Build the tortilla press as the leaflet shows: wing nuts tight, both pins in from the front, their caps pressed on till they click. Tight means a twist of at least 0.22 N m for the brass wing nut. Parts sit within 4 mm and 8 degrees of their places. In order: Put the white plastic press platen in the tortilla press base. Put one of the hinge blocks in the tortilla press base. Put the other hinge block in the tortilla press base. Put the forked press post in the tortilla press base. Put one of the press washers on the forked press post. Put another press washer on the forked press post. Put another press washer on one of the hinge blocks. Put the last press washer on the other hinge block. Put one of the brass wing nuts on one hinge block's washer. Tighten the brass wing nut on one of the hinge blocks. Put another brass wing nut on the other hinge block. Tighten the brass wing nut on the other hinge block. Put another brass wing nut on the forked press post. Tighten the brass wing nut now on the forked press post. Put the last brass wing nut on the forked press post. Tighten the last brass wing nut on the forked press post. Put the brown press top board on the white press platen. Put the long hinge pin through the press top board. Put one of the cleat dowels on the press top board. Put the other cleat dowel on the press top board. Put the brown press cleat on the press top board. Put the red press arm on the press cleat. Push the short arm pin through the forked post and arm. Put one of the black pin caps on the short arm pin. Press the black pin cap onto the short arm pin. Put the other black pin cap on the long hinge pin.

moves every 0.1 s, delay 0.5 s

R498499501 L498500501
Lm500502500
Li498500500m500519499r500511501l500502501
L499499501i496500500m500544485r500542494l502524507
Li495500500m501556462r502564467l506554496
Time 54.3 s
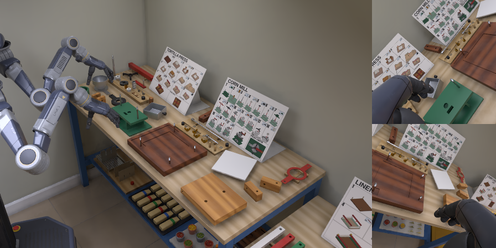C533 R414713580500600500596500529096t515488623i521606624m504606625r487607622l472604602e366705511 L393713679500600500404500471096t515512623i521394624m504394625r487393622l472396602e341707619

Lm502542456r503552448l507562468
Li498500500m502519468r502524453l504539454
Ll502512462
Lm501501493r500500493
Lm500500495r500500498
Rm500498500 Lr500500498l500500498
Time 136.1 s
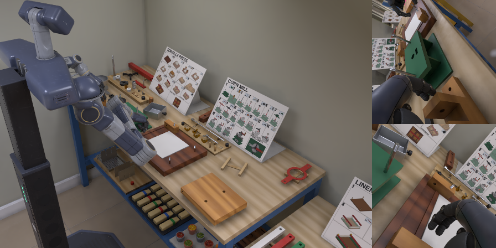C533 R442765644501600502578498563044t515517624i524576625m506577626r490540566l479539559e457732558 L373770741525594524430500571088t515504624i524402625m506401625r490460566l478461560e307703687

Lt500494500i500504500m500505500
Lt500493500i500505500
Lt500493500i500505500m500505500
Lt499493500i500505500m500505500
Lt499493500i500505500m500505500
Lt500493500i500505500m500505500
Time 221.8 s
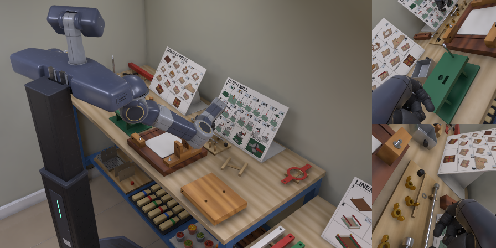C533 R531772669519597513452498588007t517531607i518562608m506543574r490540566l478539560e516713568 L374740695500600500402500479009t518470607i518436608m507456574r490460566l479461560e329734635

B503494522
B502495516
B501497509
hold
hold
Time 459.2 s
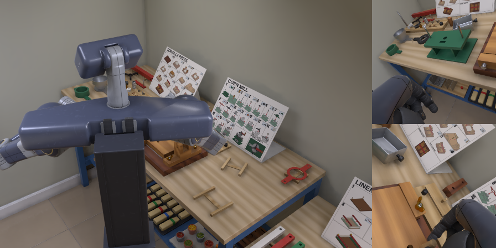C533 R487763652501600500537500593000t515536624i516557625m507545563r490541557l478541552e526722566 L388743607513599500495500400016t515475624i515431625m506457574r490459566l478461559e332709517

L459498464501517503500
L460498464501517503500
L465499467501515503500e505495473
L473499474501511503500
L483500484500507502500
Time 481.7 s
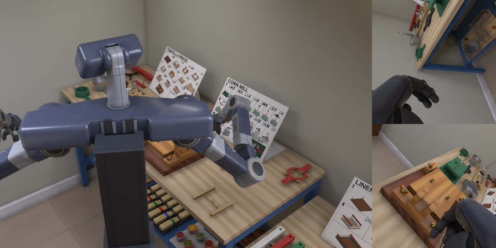C533 R530740596500600500421499561011t515529624i515566626m506543574r490540566l478539559e559721513 L305740600451582529449500414057t515489624i524417625m506417625r490460566l478461560e329706489

B502509484
B503513479
B504517473
B505520467
B506523462
B507526457
B508530451
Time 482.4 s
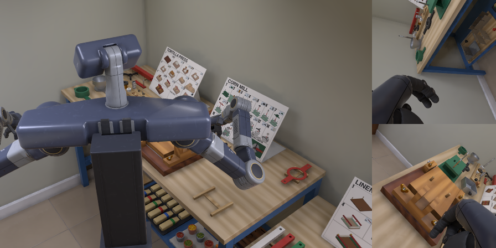C533 R531740593499600501424499564011t515529624i515566626m506543574r490540566l478539559e556721509 L307739606452582531446500416057t515489624i524417625m506417625r490460566l478461560e326706495

B509533446
B509535442
B510537437
B511539433
B512542430
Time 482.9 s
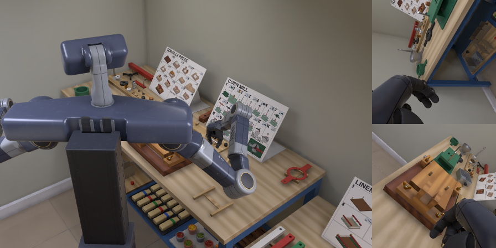C533 R533740581500600501434499575011t515529624i515566626m506543574r490540566l478539559e544721495 L313740629457582538433500425057t515489624i524417625m506417625r490460566l478461560e315706516

B513544427
B513546424
B514547421
B514548419
B514549417
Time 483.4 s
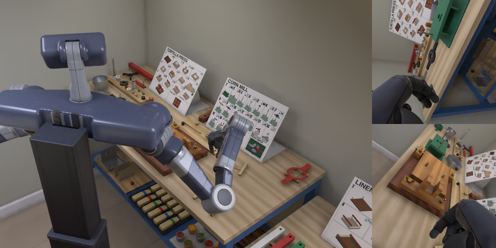C533 R532740563500600501454499589011t515529624i515566626m506543574r490540566l478539559e522721476 L330740662468582547417500444057t515489624i524417625m506417625r490460566l478461560e305706552

B515549416
B515550416
B515550416
B515550415
B515550415
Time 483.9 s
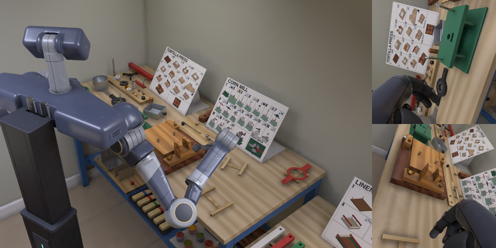C533 R524740541500600501483499599011t515529624i515566626m506543574r490540566l478539559e489721461 L362740697483582555404500471057t515489624i524417625m506417625r490460566l478461560e304706599

B514550417
B514549418
B514548420
B514546422
B513545425
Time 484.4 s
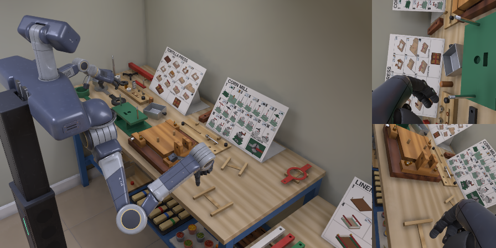C533 R510740522500600501516499599011t515529624i515566626m506543574r490540566l478539559e451721457 L405740721502582557400500503057t515489624i524417625m506417625r490460566l478461560e320706646

B512543428
B512541432
B511538435
B510536439
B509534443
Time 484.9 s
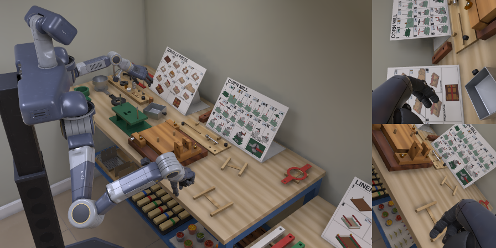C533 R491740509500600500544499590011t515529624i515566626m506543574r490540566l478539559e416721465 L451740730519582554406500533057t515489624i524417625m506417625r490460566l478461560e347706684

B508531448
B507528454
B506525459
B505522464
B505518469
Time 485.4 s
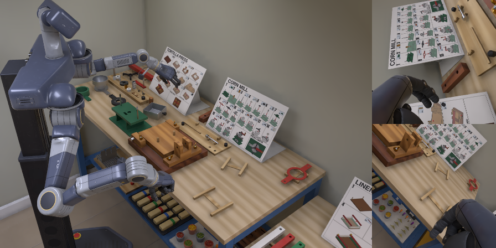C533 R474740503501600500565499576011t515529624i515566626m506543574r490540566l478539559e390721478 L488740727531582548416500555057t515489624i524417625m506417625r490460566l478461560e376706708

B504515475
B503511481
B501508487
B501504494
hold
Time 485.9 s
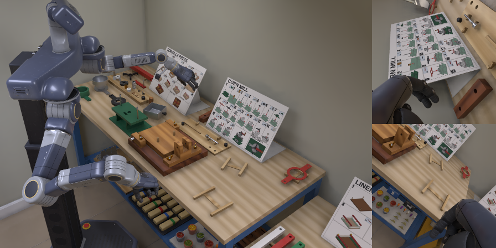C533 R463740501501600500575499566011t515529624i515566626m506543574r490540566l478539559e376721489 L511740721538582543425500567057t515489624i524417625m506417625r490460566l478461560e397706719

L499499499
hold
hold
hold
hold
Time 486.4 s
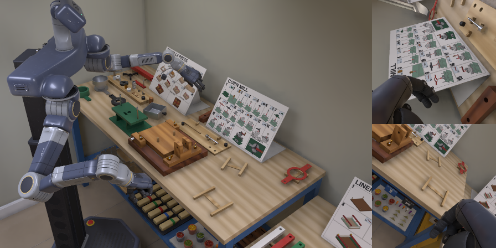C533 R459740501501600500578499563011t515529624i515566626m506543574r490540566l478539559e373721493 L517740718540582541428500570057t515489624i524417625m506417625r490460566l478461560e403706721

L506508496
L512518493500501500500
L514530495
L514538501500501499500
L517540509
